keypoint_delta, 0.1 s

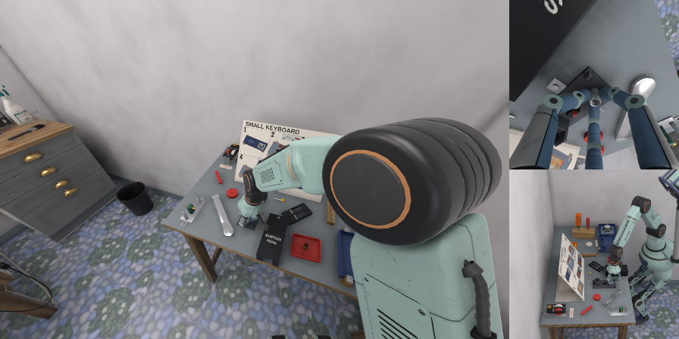R -28 591 377, -16 98 12, -99 -16 3, 14, tips 0 -15 147, 15 8 147, -11 6 146. Base. Camera 617, 0 66 75, 100 0 0

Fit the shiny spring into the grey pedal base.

R500500500504501500495500500t500497500i503502500m497502500 B500500500
